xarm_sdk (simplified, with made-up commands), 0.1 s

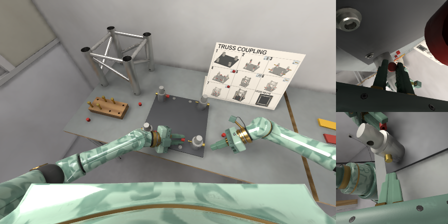R 306 -210 49, -16 77 -62, 84 -22 -49, 0. L 343 -62 51, 16 -89 -42, 74 -17 65, 17. Base. Head 0 57. Camera 118 0 635, 54 0 -84, 0 -100 0
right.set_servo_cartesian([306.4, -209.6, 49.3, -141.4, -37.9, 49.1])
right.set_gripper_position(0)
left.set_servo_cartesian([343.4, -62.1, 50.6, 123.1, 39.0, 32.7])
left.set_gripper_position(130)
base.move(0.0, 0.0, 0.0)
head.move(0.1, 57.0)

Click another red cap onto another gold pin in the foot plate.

right.set_servo_cartesian([309.6, -200.7, 48.9, -141.4, -37.9, 49.1])
left.set_servo_cartesian([341.7, -68.2, 49.3, 123.6, 38.7, 33.1])
left.set_gripper_position(0)
base.move(-0.1, -0.1, 0.0)
